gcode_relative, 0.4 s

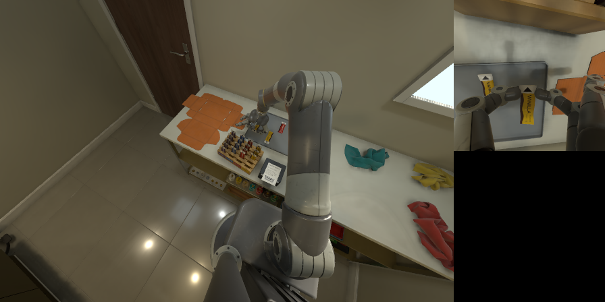R 632 275 866, 2 8 -100, 13 99 8, 23, tips 0 -27 158, 30 114 166, 0 19 160, -30 113 166. Base. Camera 1 185 1658, 45 21 -87, 41 -91 0

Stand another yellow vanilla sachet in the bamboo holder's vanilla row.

G91 G1 X-12.5 Y-1.6 Z100.3 A-10.0 B-2.6 C6.2 S7.9
